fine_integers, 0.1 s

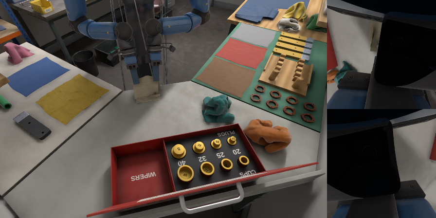R 296 -33 63, 40 12 -91, 90 11 41, 3. L 286 63 64, 42 -2 -91, -90 -11 -41, 4. Base. Camera 947 58 625, -64 4 -77, 8 100 -2
29579,-3336,6284,18838,21610,5297,332,28557,6329,6409,-21056,18913,-4767,411,0,0,0

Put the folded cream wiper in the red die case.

32187,-3380,9217,18360,21113,6112,0,31165,6285,9343,-20459,18445,-5396,0,16,5,1
